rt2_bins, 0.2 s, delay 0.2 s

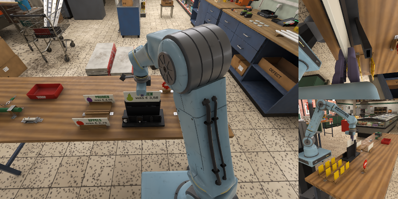R 496 207 1064, 0 0 -100, 100 0 0, 4. Camera 19 182 1519, 69 -2 -73, -2 -100 0

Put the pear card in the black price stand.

0 128 128 119 128 128 128 255
